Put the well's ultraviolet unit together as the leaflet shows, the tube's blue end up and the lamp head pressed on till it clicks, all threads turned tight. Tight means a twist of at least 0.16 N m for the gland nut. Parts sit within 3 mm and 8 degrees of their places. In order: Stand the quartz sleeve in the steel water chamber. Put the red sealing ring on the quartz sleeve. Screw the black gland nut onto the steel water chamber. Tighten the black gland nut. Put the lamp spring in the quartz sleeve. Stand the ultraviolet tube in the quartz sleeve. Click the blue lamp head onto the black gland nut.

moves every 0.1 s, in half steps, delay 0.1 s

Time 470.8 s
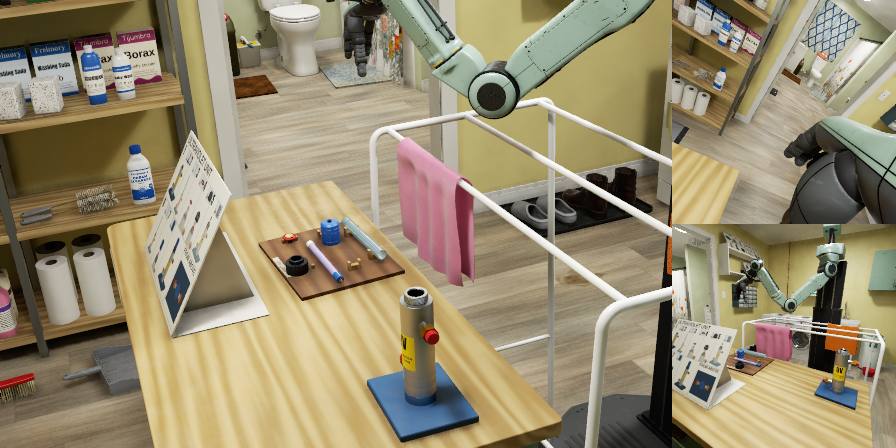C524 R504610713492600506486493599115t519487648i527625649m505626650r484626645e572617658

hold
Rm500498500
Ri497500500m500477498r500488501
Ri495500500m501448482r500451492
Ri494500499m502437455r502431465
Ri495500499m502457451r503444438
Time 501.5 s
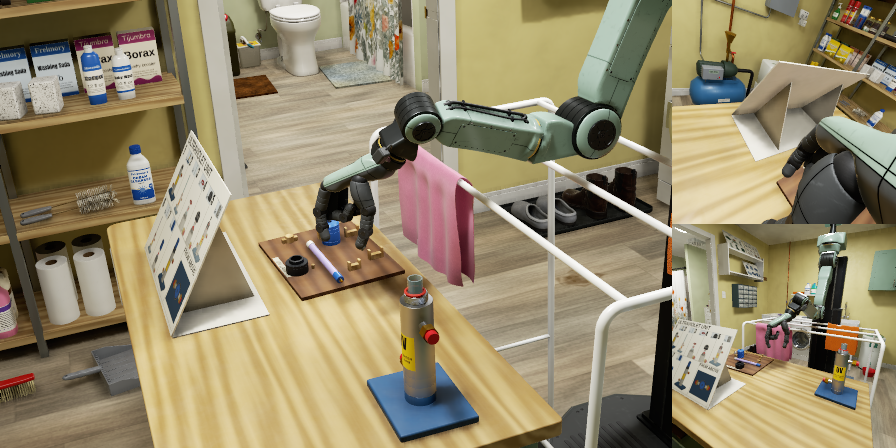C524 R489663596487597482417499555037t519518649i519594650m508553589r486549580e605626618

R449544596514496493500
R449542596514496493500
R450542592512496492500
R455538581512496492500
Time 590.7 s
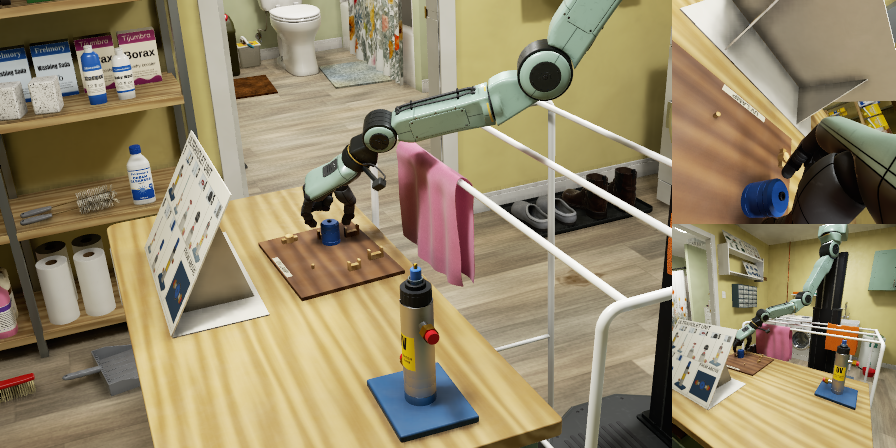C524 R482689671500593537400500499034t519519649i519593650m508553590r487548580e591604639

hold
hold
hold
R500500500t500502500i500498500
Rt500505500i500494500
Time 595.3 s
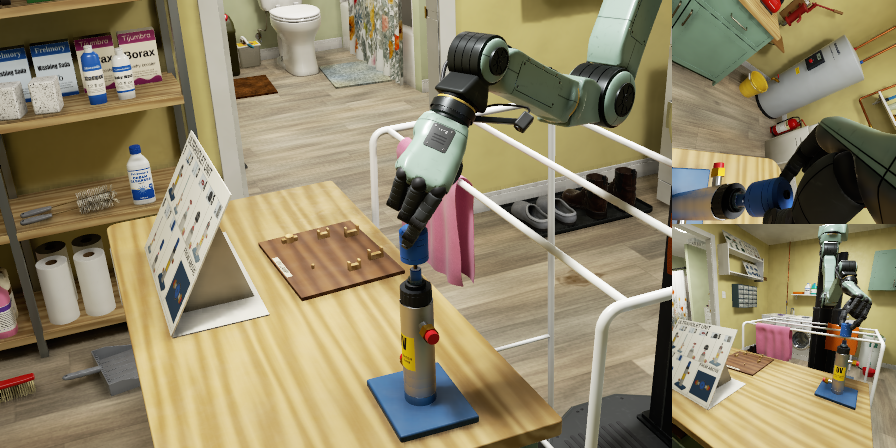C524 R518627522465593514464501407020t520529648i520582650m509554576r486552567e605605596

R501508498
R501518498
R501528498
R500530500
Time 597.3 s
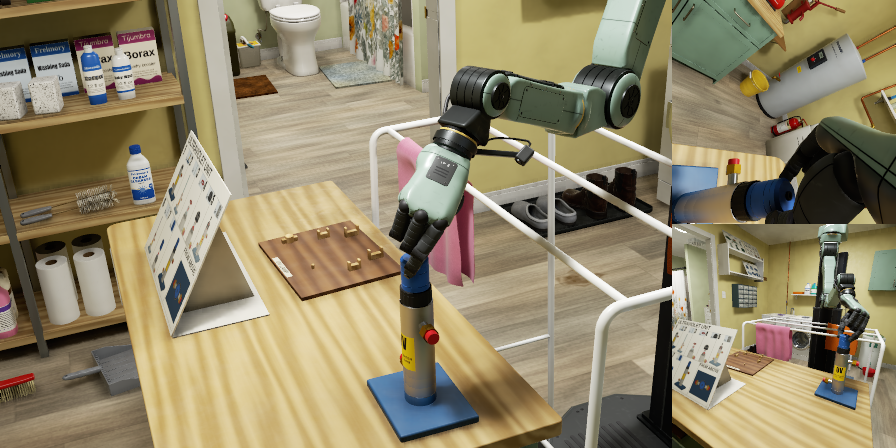C524 R518639522464593513463499407021t517528648i520581650m509554576r486552567e608607598

R500506500t508532491i505470490
R500498500
R500492500
hold
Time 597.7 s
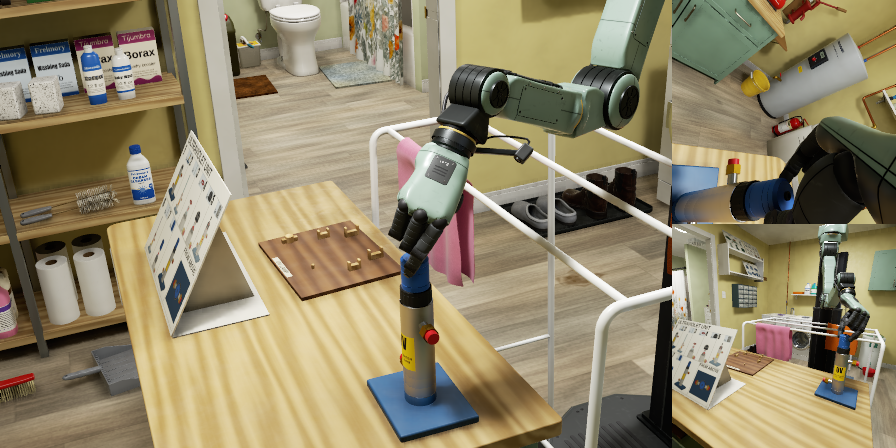C524 R518638522465593514464500407021t519528648i520581650m509554576r486552567e607607598

hold
hold
Rt502517496i502484496
Rt499500500i500499500
Rt500499500i500501500
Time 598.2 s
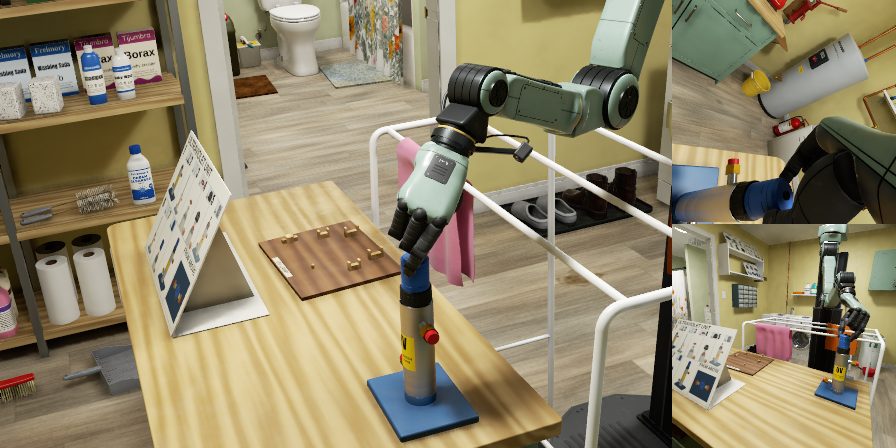C524 R518638522465593514464500407022t519527649i520582650m509554576r486552567e607607598

hold
Rt500500499
Ri500501500
Rt500496500i500505500m500500501r500500501
Rt500493500i500509499m500499506r500498505
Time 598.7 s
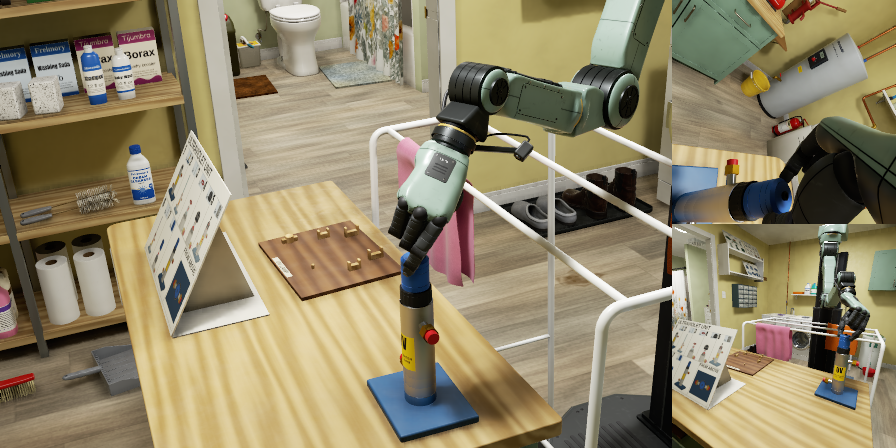C524 R518638522465593514464500407026t519525648i520584650m509554576r486552567e607607598

Rm500498509r500499506
Rt500498500m499498509r500499506
Rm499500507r501499506
Rr501499505
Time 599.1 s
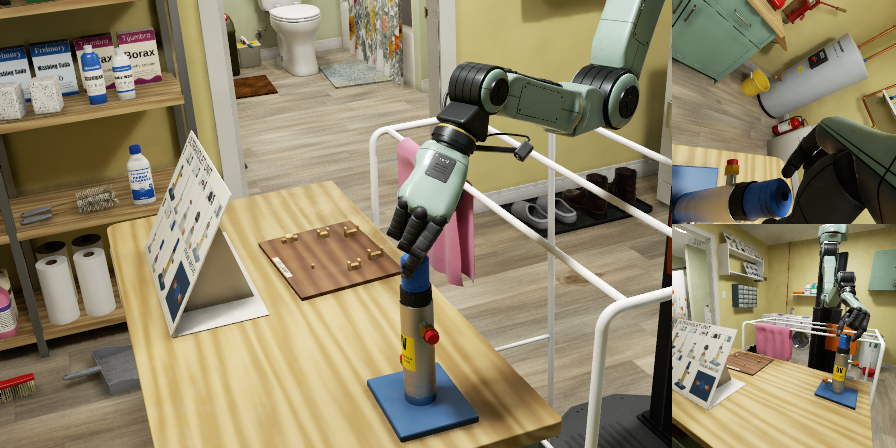C524 R518638522465593514464500407035t519519648i520592649m508552585r486550573e607607598

R503486499r500499504
R508462497m500500501
R515436495i500500501
R520416493
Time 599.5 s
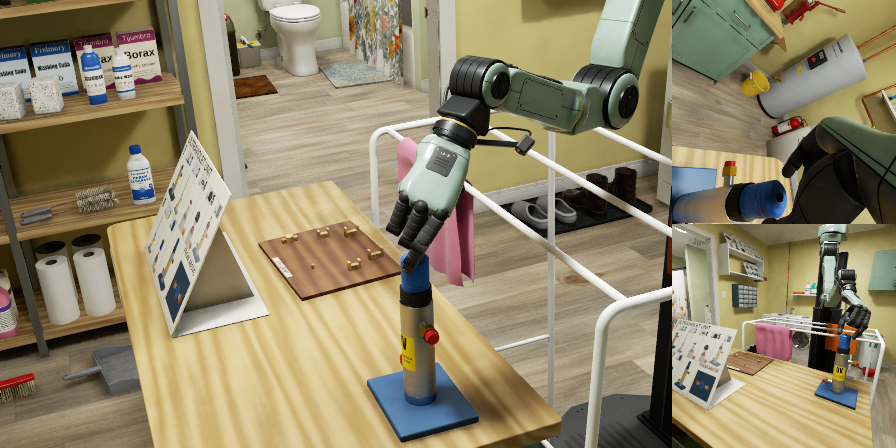C524 R519634522465593514464500407034t519519648i520593649m508553589r486549579e607606598

R524404490
R524402489
R522408490
R518420493
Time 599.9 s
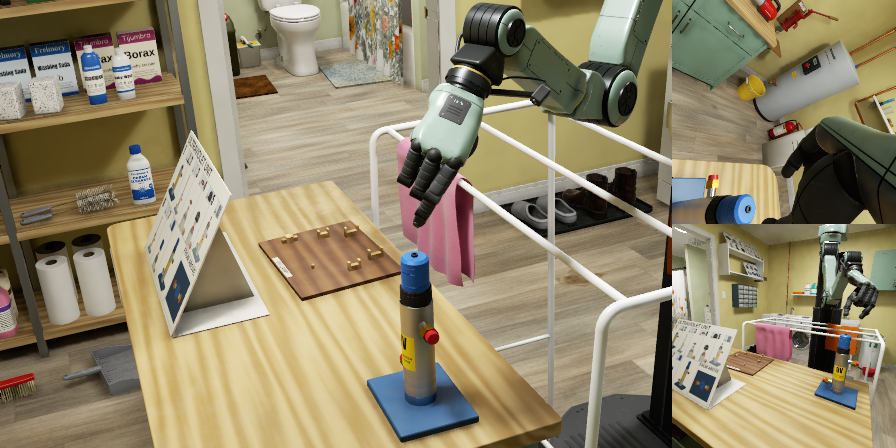C524 R524614520465593513464500407034t519519648i520593650m508553589r486549579e604603593

R514434493
R511448494
R508468497
R503486499
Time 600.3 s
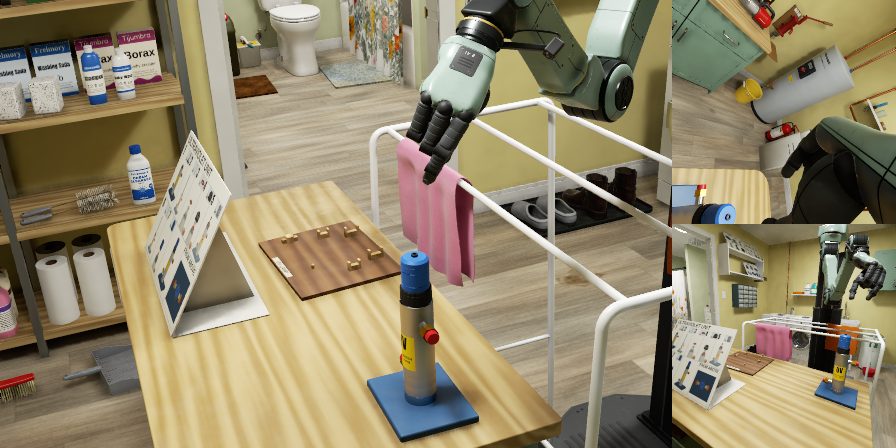C524 R528599518465593514464500407034t519519648i520593650m508553589r486549579e601599587

hold
hold
hold
hold
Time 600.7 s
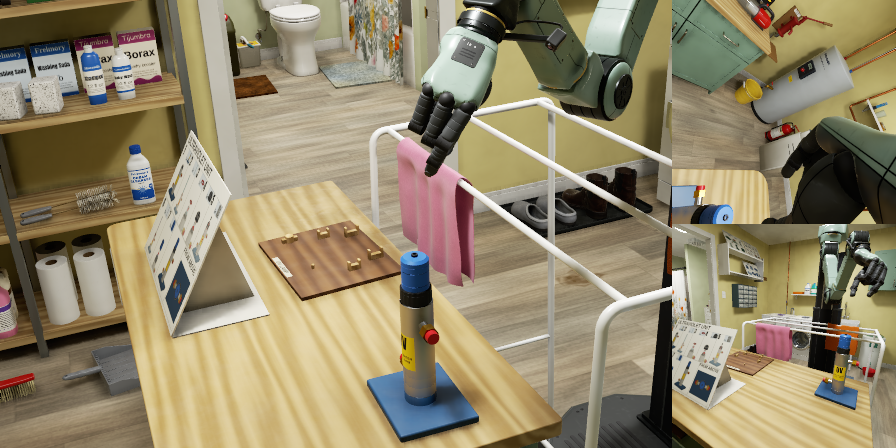C524 R528597518465593514464500407034t519519648i520593650m508553589r486549579e600598586

hold
hold
hold
hold
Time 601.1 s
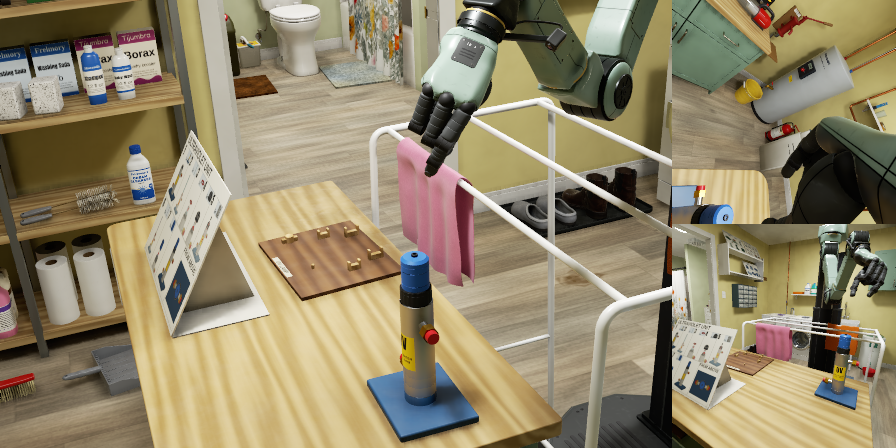C524 R528597518465593514464500407034t519519648i520593650m508553589r486549579e600598586

hold
hold
hold
hold
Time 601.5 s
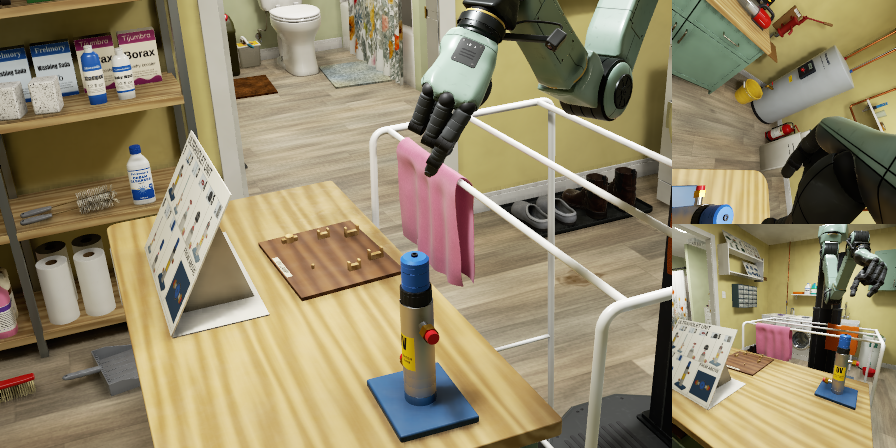C524 R528597518465593514464500407034t519519648i520593650m508553589r486549579e600598586

done
